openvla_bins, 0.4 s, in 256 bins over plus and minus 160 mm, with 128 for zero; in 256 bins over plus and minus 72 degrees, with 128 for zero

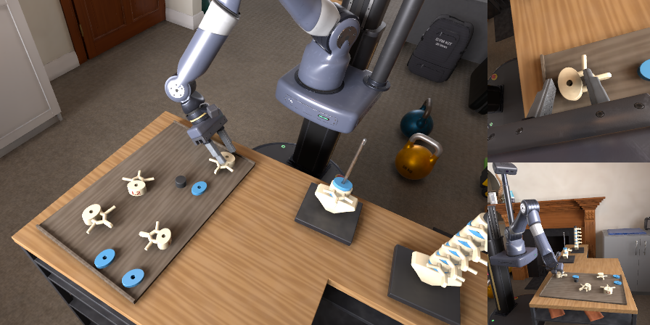R -50 -25 941, 52 78 34, -50 60 -63, 45. Base. Camera 716, 9 -68 -73

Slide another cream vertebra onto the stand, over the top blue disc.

128 128 128 128 128 128 1 128 128 128
